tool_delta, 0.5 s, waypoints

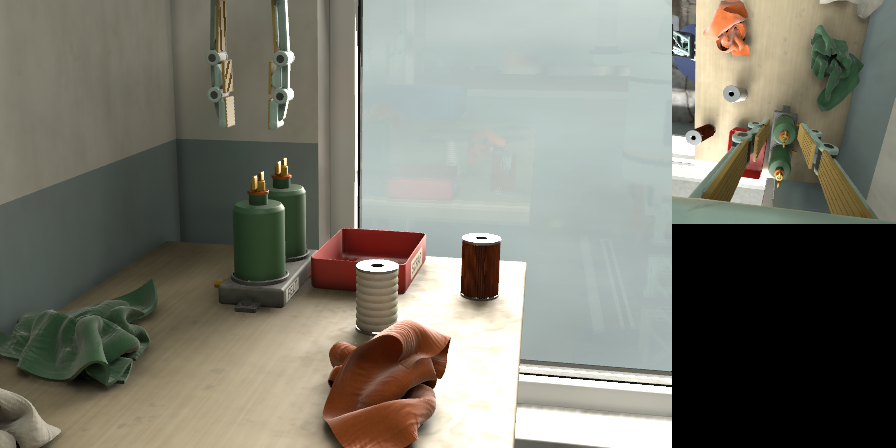R -118 147 1250, 0 100 0, -97 0 22, 58. Base. Camera 436, 0 24 97, 100 0 0

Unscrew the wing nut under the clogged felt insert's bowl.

R501500499500499500500 B550500500
